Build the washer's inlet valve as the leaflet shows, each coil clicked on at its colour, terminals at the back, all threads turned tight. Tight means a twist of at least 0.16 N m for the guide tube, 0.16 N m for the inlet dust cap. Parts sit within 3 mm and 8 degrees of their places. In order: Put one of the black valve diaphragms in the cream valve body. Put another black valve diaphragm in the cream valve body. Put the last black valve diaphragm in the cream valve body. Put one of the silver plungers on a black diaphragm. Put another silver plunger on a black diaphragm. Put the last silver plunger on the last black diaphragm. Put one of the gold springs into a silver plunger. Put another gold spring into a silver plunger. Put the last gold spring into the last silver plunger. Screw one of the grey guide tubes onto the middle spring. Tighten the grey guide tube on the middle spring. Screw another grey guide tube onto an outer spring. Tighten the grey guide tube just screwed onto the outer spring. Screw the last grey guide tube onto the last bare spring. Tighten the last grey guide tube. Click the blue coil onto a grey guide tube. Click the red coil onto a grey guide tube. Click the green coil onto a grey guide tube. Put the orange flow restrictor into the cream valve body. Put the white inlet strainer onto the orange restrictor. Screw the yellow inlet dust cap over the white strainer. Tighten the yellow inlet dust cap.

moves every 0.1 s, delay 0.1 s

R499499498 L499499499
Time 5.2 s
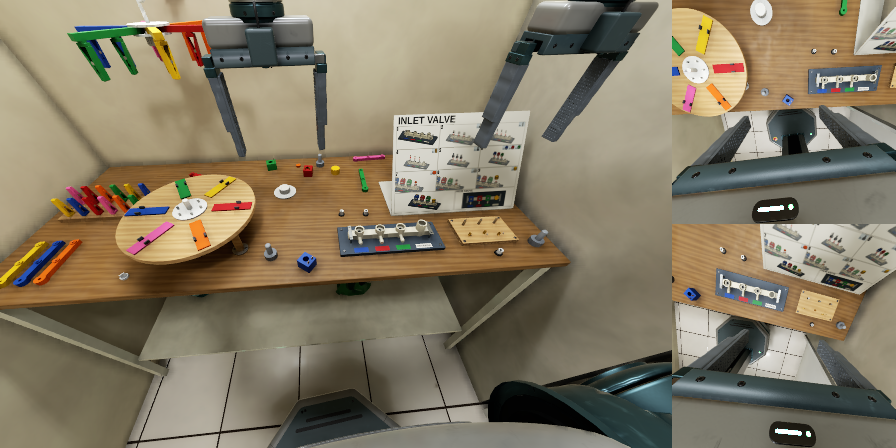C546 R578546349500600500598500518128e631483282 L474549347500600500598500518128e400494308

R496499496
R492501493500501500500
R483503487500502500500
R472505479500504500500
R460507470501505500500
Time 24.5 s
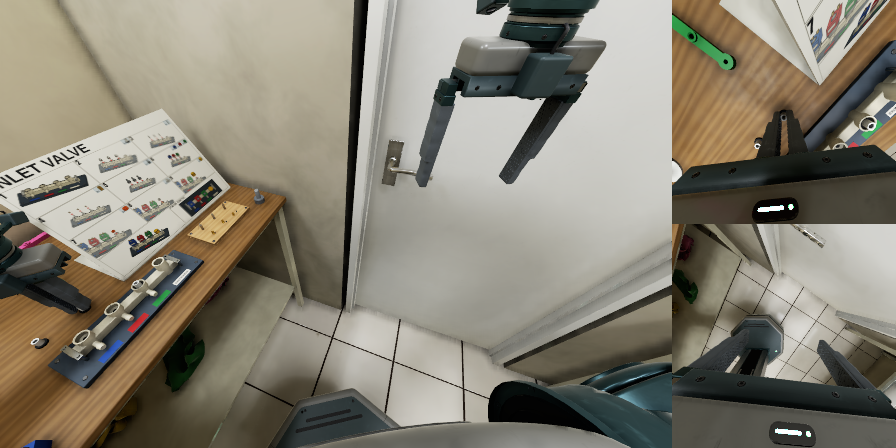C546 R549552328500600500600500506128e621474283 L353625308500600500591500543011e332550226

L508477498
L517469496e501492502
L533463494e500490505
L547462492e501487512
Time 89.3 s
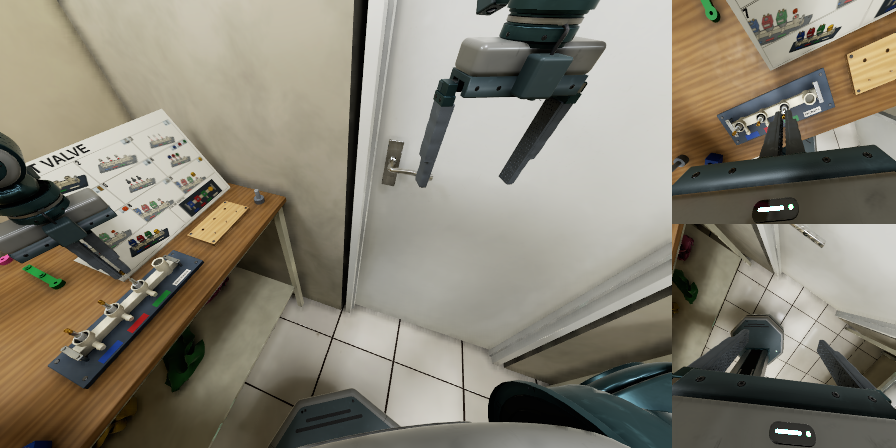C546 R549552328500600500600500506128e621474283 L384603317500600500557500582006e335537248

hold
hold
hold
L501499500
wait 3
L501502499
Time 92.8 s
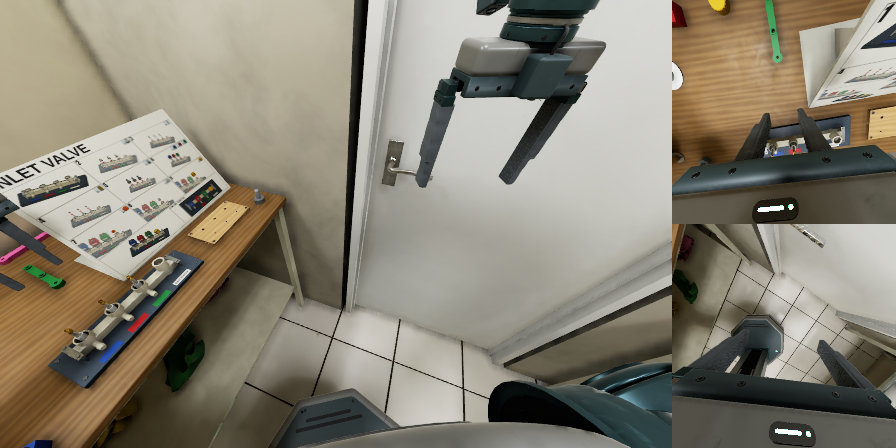C546 R549552328500600500600500506128e621474283 L347597312501600500535500594050e332543230

L427501490500486501500
L427501490500485502500
L427501490500485502500
L428501490500486502500
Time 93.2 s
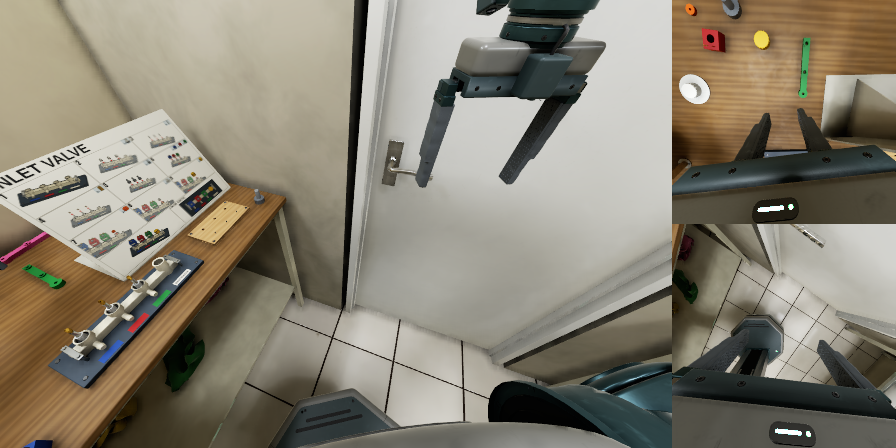C546 R549552328500600500600500506128e621474283 L322598309501600500519500598050e332545226

L428502489500486501500e501494510
L428502490500486502500
L427503490500486502500
L428504491500486502500
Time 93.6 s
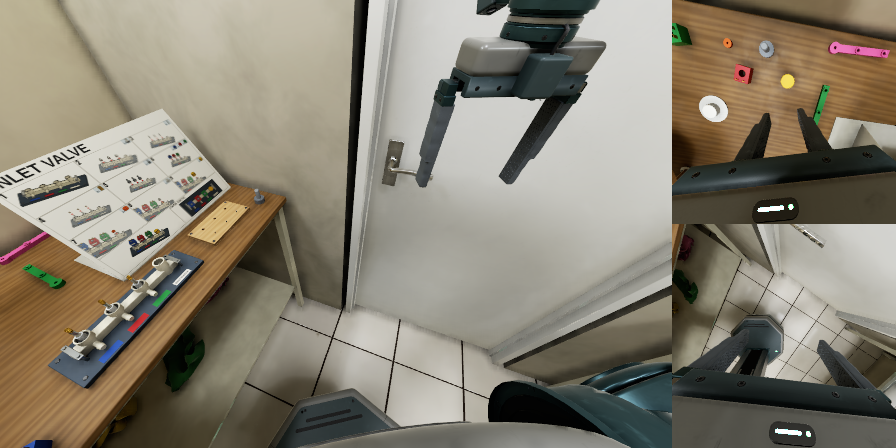C546 R549552328500600500600500506128e622474283 L293599305501600500500500600050e332543231

L434508491500487502500
L440512493500488502500
L453518494500491502500
L466522496500494502500
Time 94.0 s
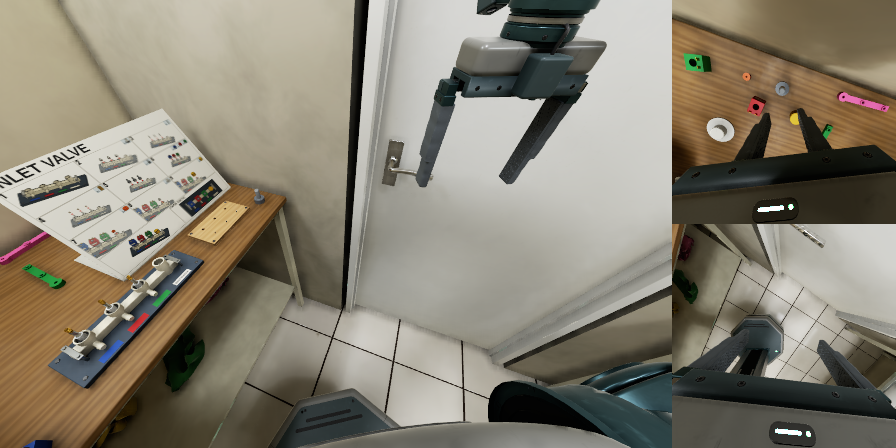C546 R549552328500600500600500506128e622474283 L272603302502600500485500599050e334542245

L481522498
L491519499500498502500
L497512499
hold
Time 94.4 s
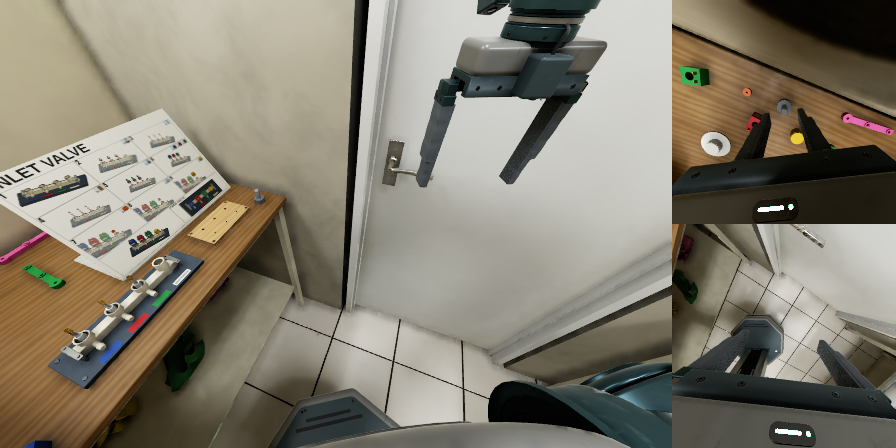C546 R549552328500600500600500506128e622474283 L267610301501600500482500598050e335544250

hold
hold
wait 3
L502498499
hold
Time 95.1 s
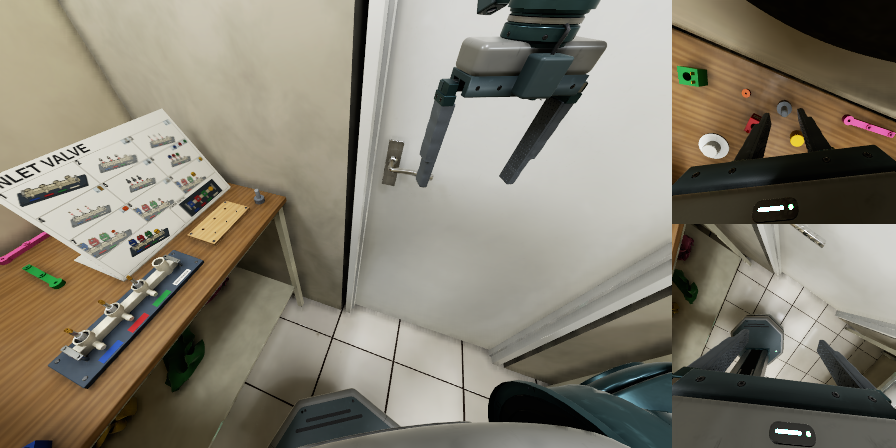C546 R549552328500600500600500506128e622474283 L266611301500600500482500598050e335545250

hold
L502502500
L502508500
L502518500
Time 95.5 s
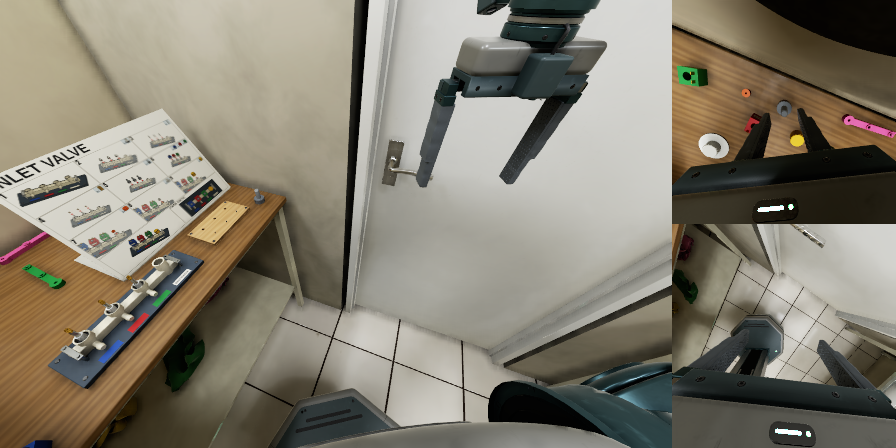C546 R549552328500600500600500506128e622474283 L267612302500600500482500598050e335545250

L502526499
L501529499
L501528499
L501521499
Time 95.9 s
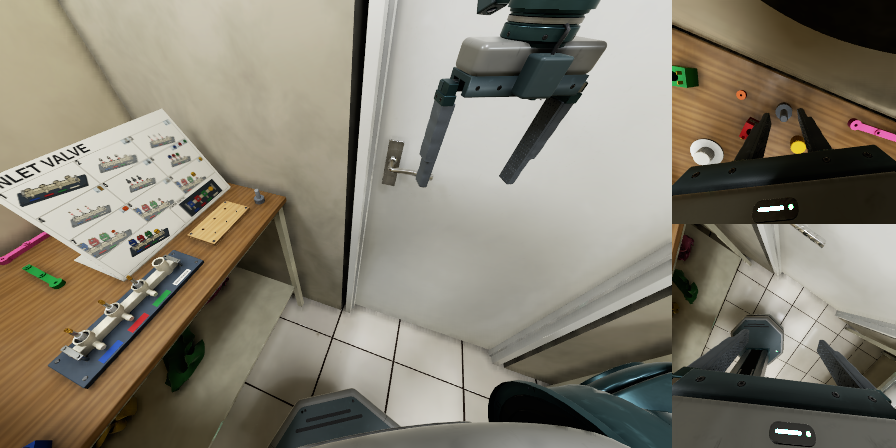C546 R549552328500600500600500506128e622474283 L267620302500600500482500598050e334548250

L502514499
L502506499
L502502499
hold
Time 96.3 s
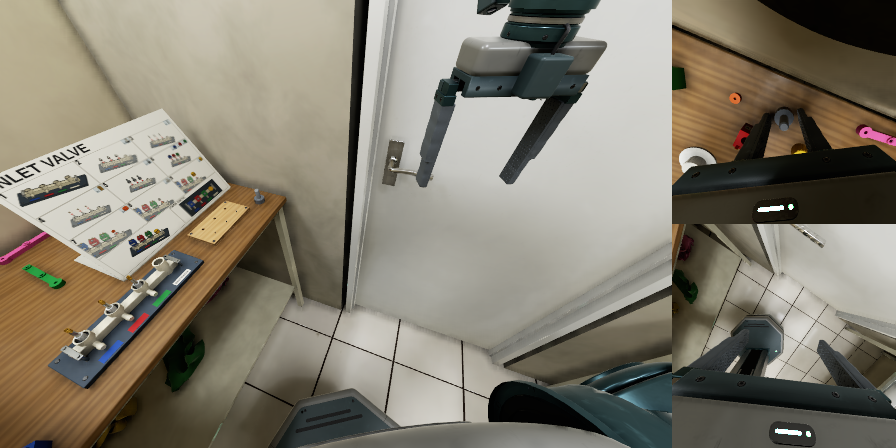C546 R549552328500600500600500506128e622474283 L267626302500600500482500598050e334551250

L501499500500500500460
L501498500500500500460
L501498500500500500460
L501498499500500500490
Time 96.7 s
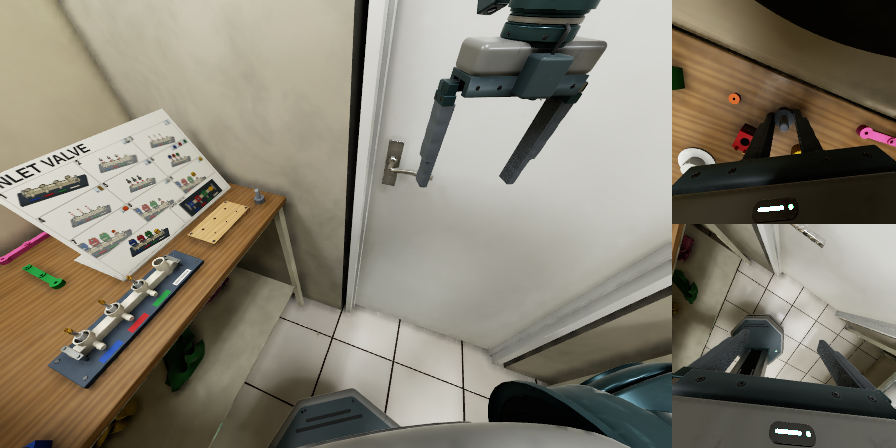C546 R549552328500600500600500506128e622474283 L267626302500600500482500598032e335551251

L501498499500500500490
L502498499500500501490
hold
hold
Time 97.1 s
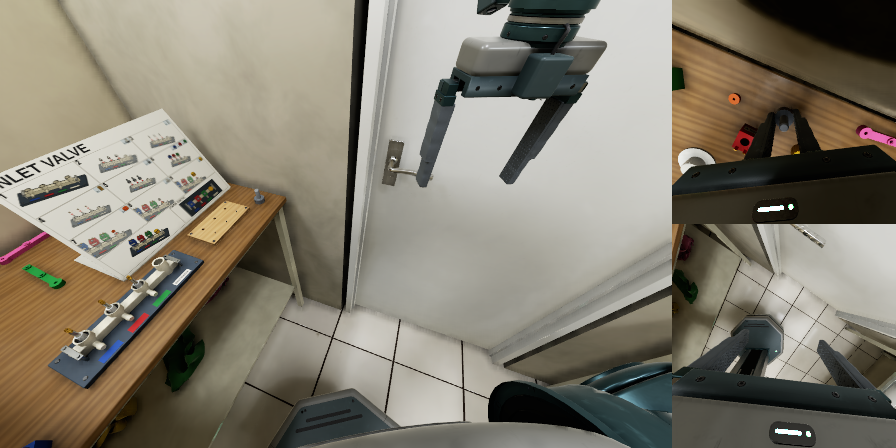C546 R549552328500600500600500506128e622474283 L267626302500600500482500598032e334551250

hold
hold
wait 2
L501493499
L502486499500499500500
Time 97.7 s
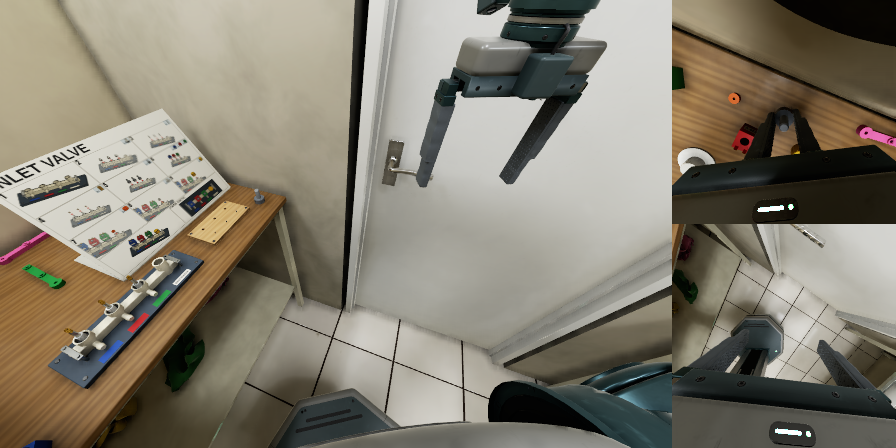C546 R549552328500600500600500506128e622474283 L267626302499600500482500598032e334551250

L509474499500494500500
L518466499500486500500e496483479
L530464500500475500500
L540468499500467499500
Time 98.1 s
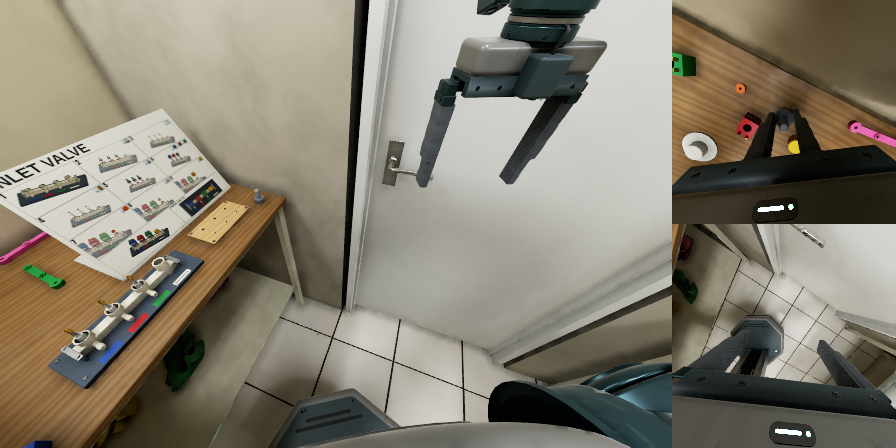C546 R549552328500600500600500506128e622474283 L271616302499600500468500595032e333546242

L546473500501461499500
L549478500501457499500
L551481500500454499500
L553484499500453499500
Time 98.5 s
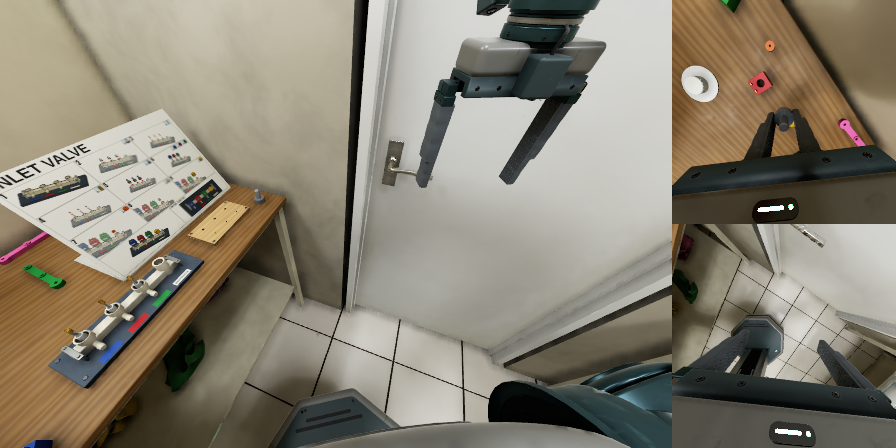C546 R549552328500600500600500506128e622474283 L287609302499600500426499568032e332546229

L555485500500452499500
L556487500500452499500
L557488500500451498500
L557489500500450498500
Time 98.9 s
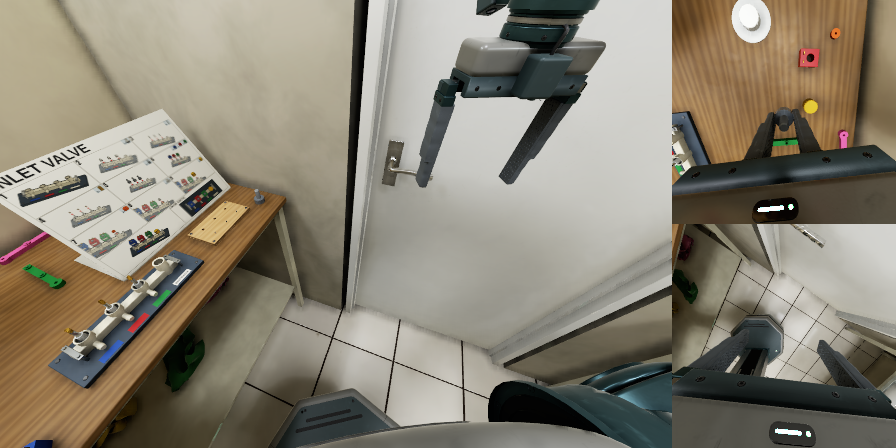C546 R549552328500600500600500506128e621474283 L306604303499600500401499517032e332548222

L557489499500449499500
L558489500500449499500
L558489500500449499500
L558489500500449499500
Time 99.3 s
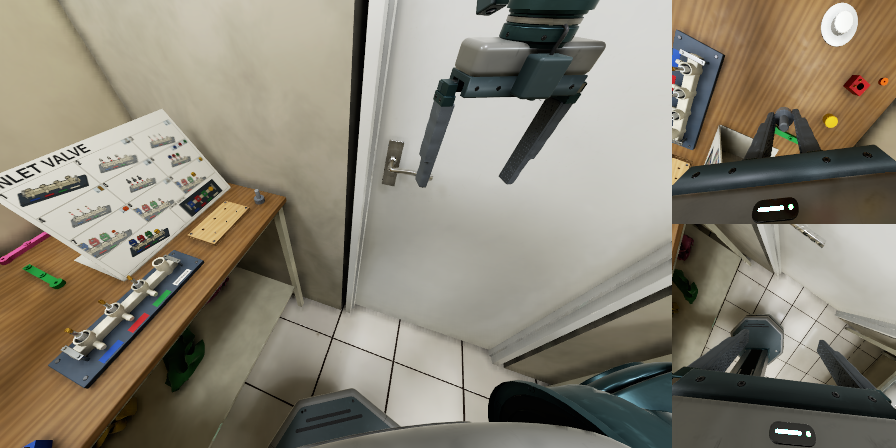C546 R549552328500600500600500506128e621474283 L325600303499600500410499457032e332549219

L558490499500449499500
L558490499500449499500
Re499500501 L558490500500449499500e500491510
L558491500500449498500
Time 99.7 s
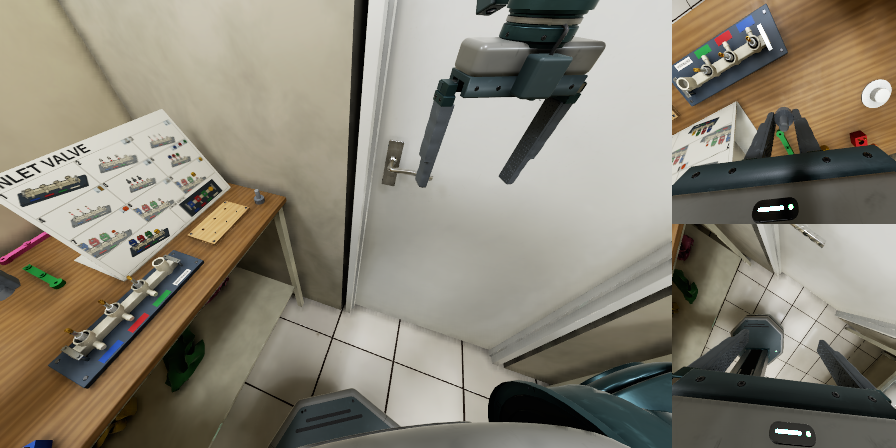C546 R549552328500600500600500506128e621474283 L342598303499600500444500417032e332548220

L559491500500449498500
L559492500500448499500
L558496500500449499500
L557499500500450499500
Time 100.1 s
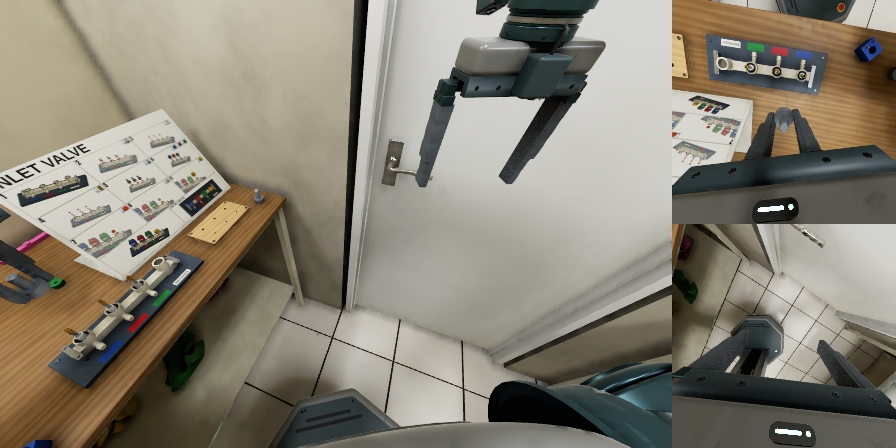C546 R549552328500600500600500506128e621474283 L364595303499600501510501400032e332544226

L550507500500457499500
L540515500500467498500
L526520499500480498500e501497511
L513519499500490499500
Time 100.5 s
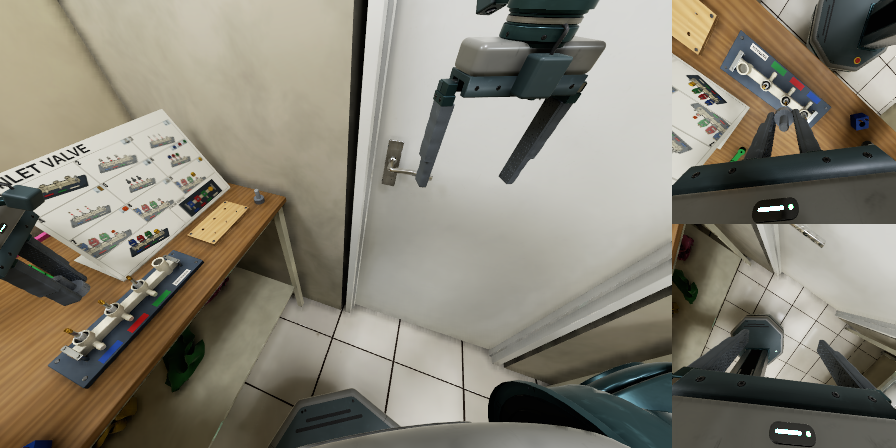C546 R549552328500600500600500506128e621474283 L378598303499600500548501413032e332542232

L505513499
hold
hold
hold
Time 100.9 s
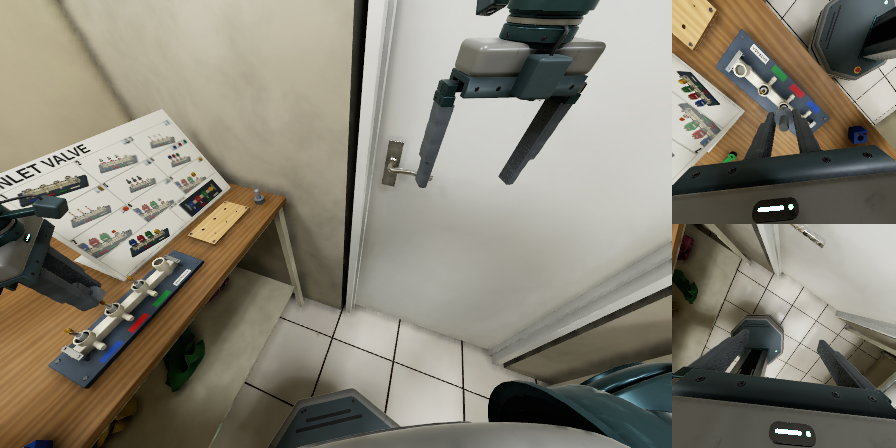C546 R549552328500600500600500506128e621474283 L380603303500600500553501415032e332542233

hold
hold
L500499500
hold
hold
L500499499
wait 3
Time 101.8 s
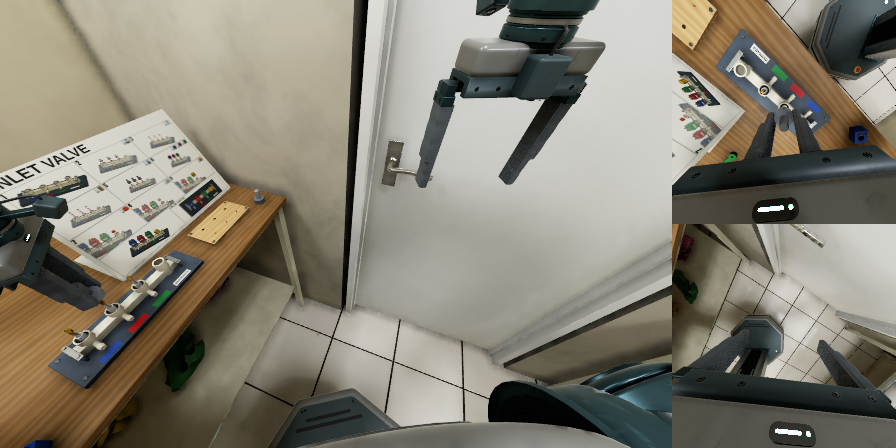C546 R549552328500600500600500506128e621474283 L379603303500600500553501415032e332542233

L500504499
L500509499
L500516499
L500519499
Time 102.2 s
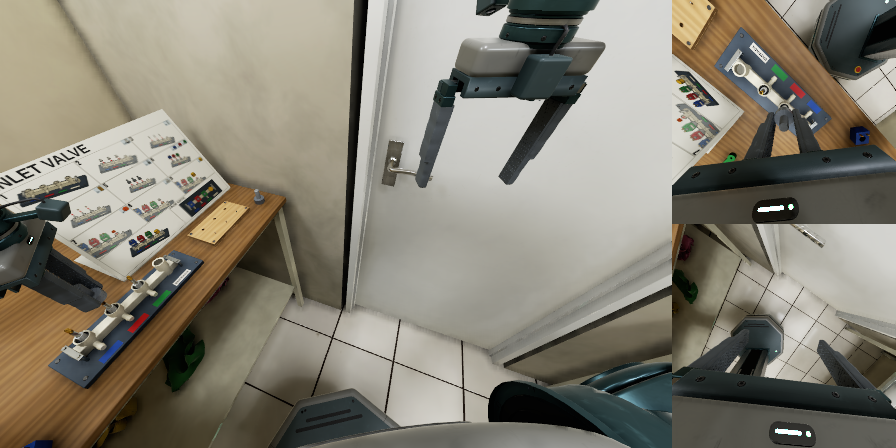C546 R549552328500600500600500506128e621474283 L379605303500600500553500415032e332542233

L501521499
L501521499
L501517499
L501512499
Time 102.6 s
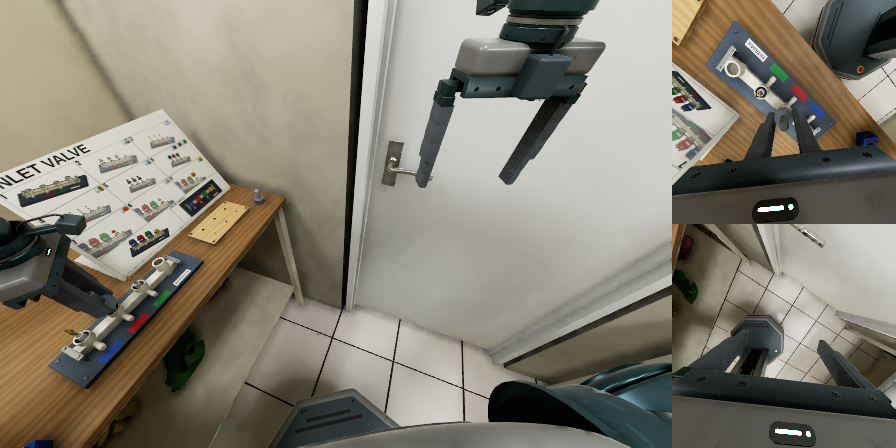C546 R549552328500600500600500506128e621474283 L379613303500600500553500415032e332544233

L501508499
L501506499500504500500
L500503499500523500500
L500501499500544500500
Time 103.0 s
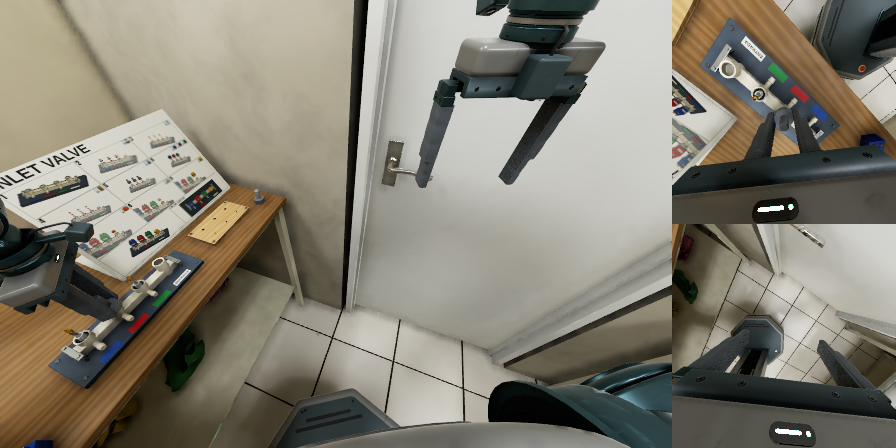C546 R549552328500600500600500506128e621474283 L379616303500600500546500411032e332546233

L500501499500560500500e501497501
L500501499500567500500
L500501499500569500500
L500501499500569500500
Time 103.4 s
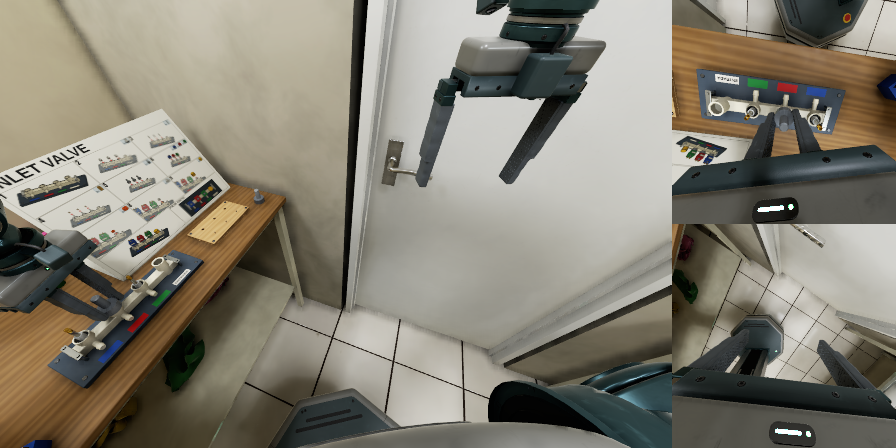C546 R549552328500600500600500506128e621474283 L379615304500600500474500404032e332545233

L500501499500569500500
L500501499500569500500
L500501499500569500500e500500501
L500501499500569501500
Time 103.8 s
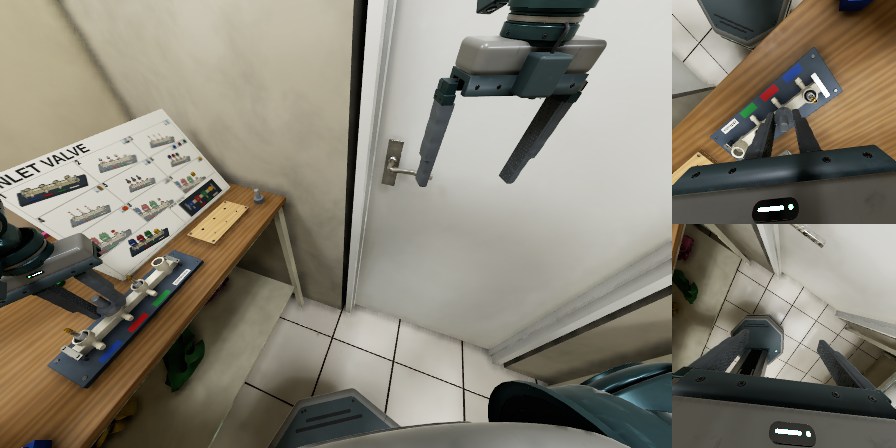C546 R549552328500600500600500506128e621474283 L379615304500600500411500454032e332546233

L500501499500569501500
L500501499500569500500
L500500499500569500500e500500500
L500500499500569500500
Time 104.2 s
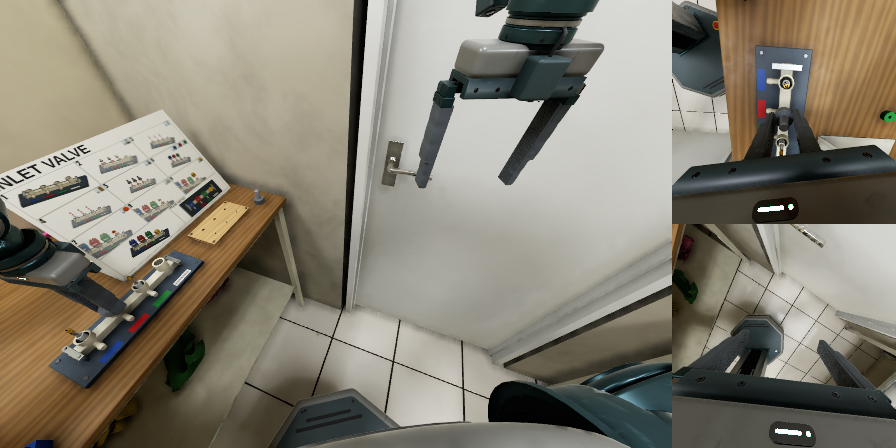C546 R549552328500600500600500506128e621474284 L379616304500600500406500533032e332546233

L500500499500569501500
L500500499500569501500
L500500499500569501500e500499501
L500500499500569500500
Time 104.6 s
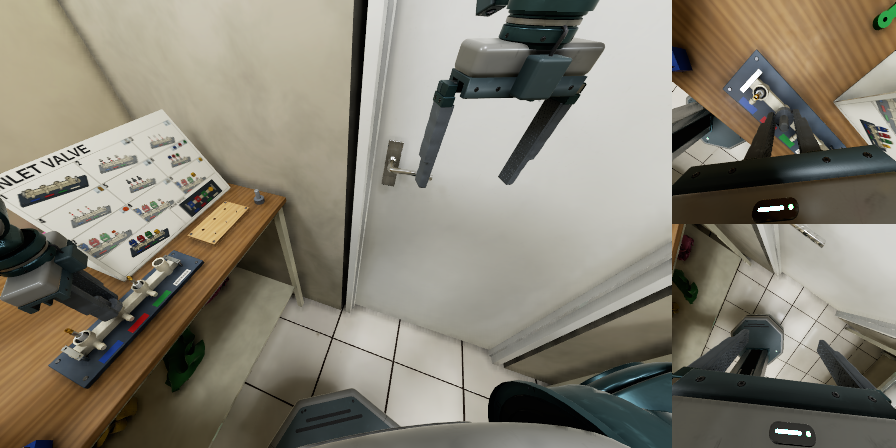C546 R549552328500600500600500506128e621474283 L379616303500600500461500592032e332546233

L500500499500569500500
L500500499500569501500e500498501
L500500499500568501500
L500500499500568500500
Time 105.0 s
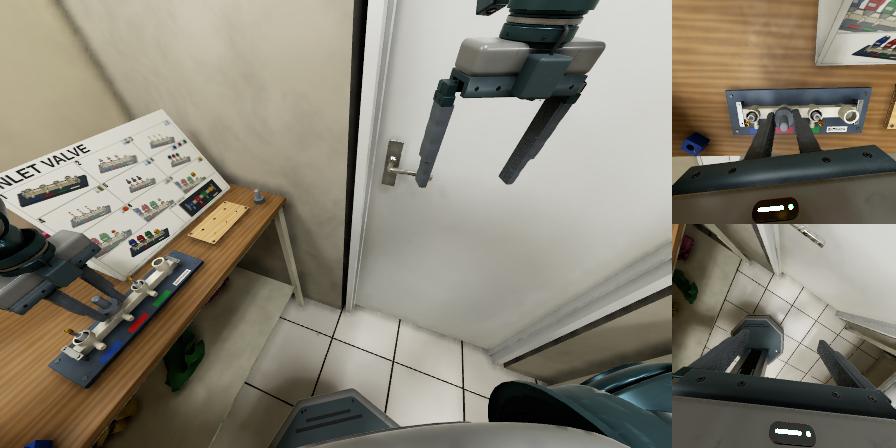C546 R549552328500600500600500506128e621474283 L379616303500600500541500591032e332546233

L500500499500568500500
L500500499500569500500
L500500499500569500500e500498500
L500500499500569500500
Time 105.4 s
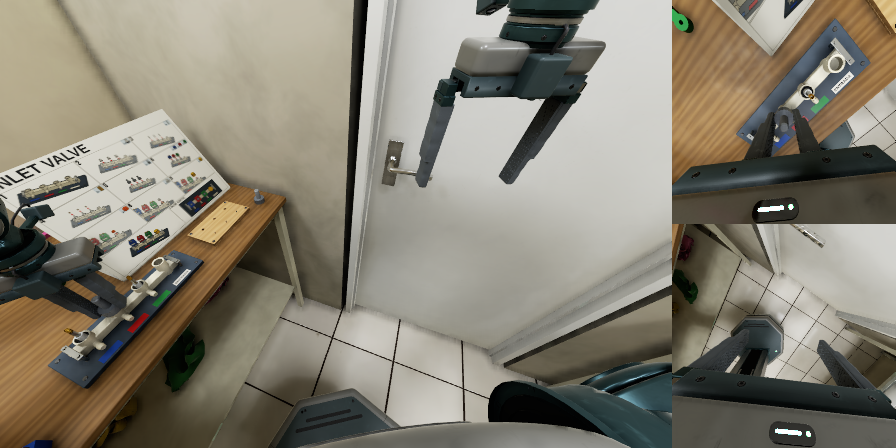C546 R549552328500600500600500506128e621474283 L379616303500600500595500532032e332546233

L500500499500568500500
L500499499500564500510
L500499499500545500500
L500499500500524500500
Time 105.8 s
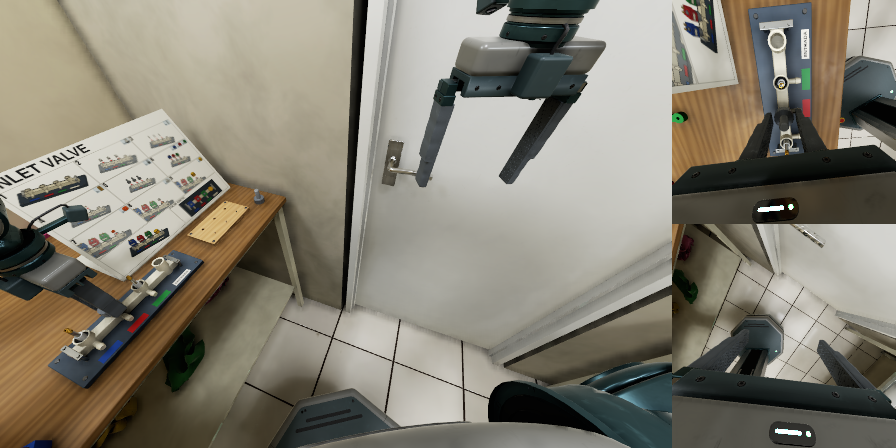C546 R549552328500600500600500506128e621474283 L379616303500600500593500464042e332546233

hold
L501499499500498500500
L501499499501477500500
L501499499501455500500e501498501
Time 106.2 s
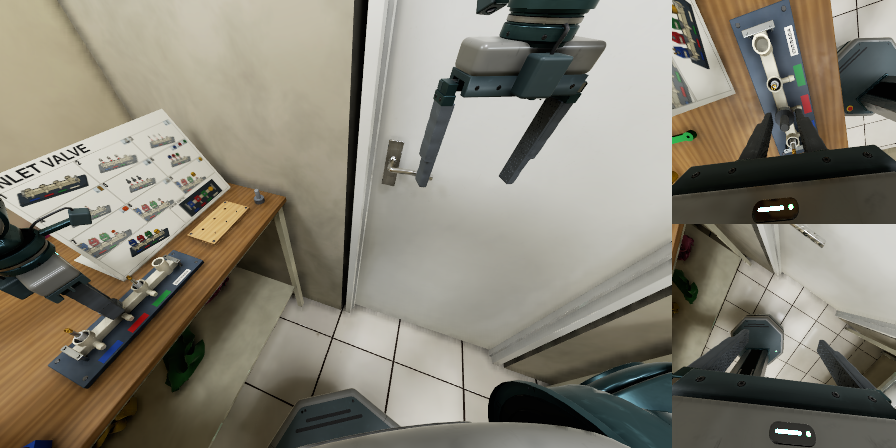C546 R549552328500600500600500506128e621474283 L379616303500600500589500455042e332546233

L501499499500439500500
L501499499500434500500
L501499499500432500500
L501499499500432500500
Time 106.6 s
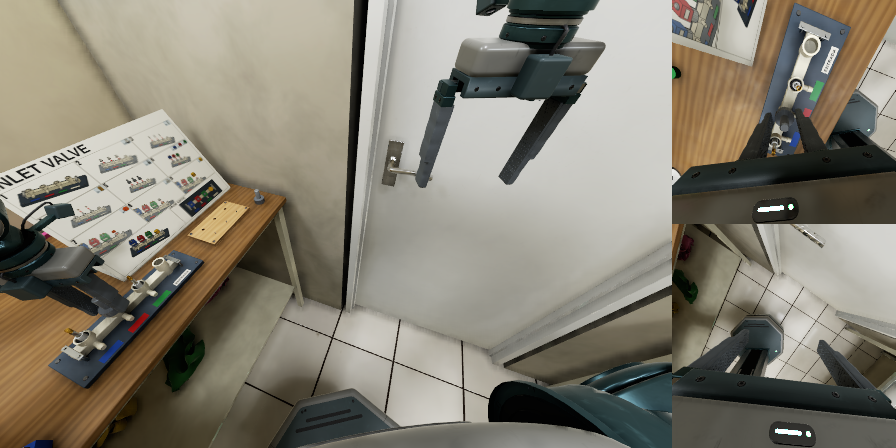C546 R549552328500600500600500506128e621474283 L379616303500600500597500523042e332546233

L501499499500432500500e500498501
L501499500500432500500
L501499500500431500500
L501499499500431500500
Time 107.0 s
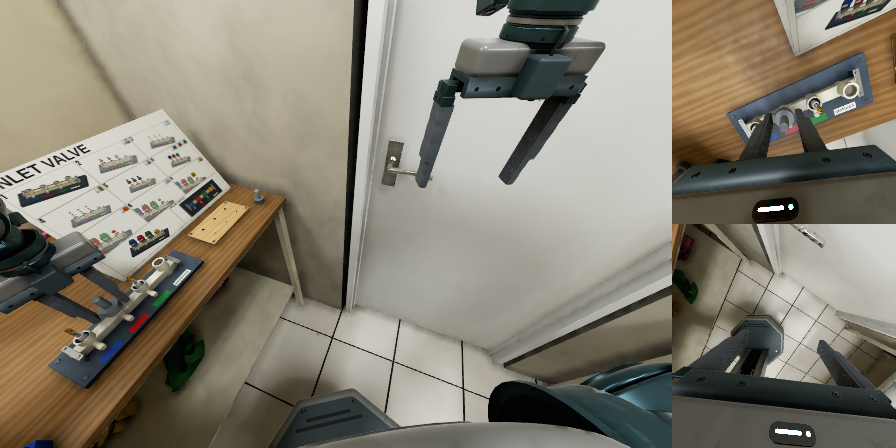C546 R549552328500600500600500506128e621474283 L379616304500600500540500592042e332546233

L500499499500431500500e500498500
L500499499501432500500
L501499499501432500500
L501499499501432500500
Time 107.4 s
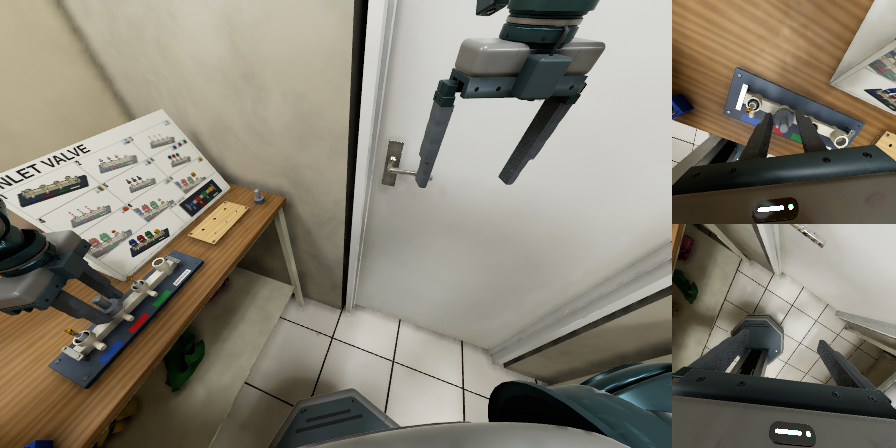C546 R549552328500600500600500506128e621474283 L379616303500600500460500592042e332546233

L501499499500432500500
L501499499500432500500e500498501
L501499499500432500500
L501499500500431500500
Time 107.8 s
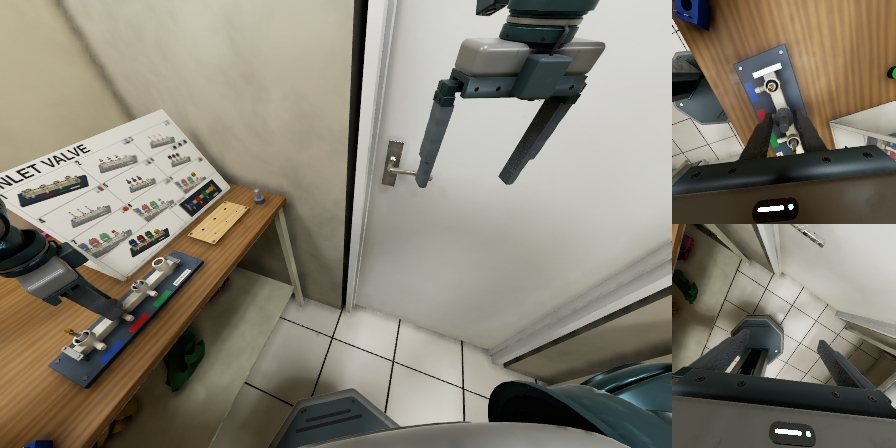C546 R549552328500600500600500506128e621474283 L379616303500600500410500543042e332546233

L501499500500431500500
L500499499500431500500e500498500
L500499499501432500500
L501498499501432500500
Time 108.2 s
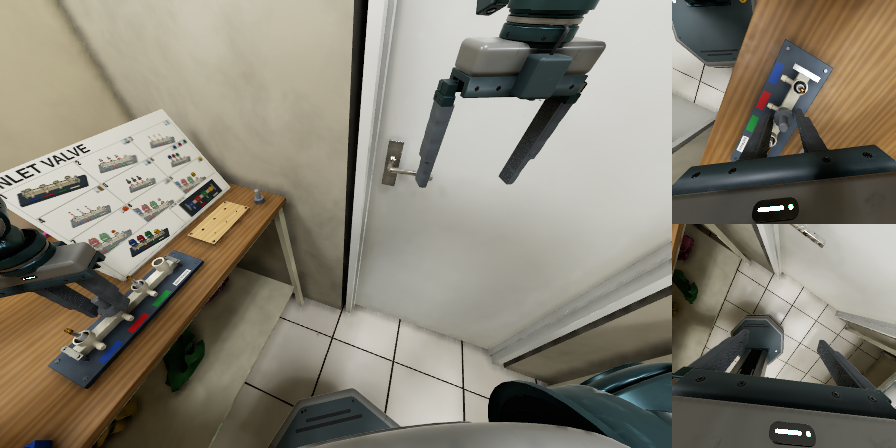C546 R549552328500600500600500506128e621474283 L379616303500600500412500453042e332545233

L501499499500432500500
L501499499500435500500
L500499499500454500500
hold
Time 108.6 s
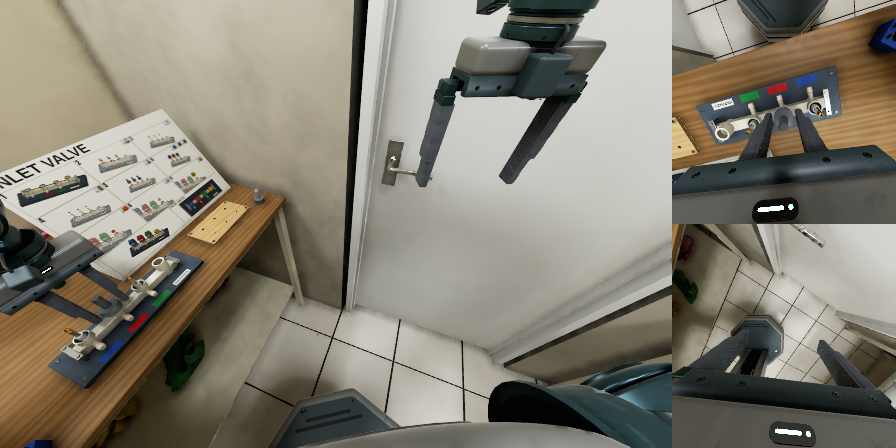C546 R549552328500600500600500506128e621474283 L379616303500600500468500405042e332546233

hold
L501499499
hold
L501499500500500500460
L501499500500500500460
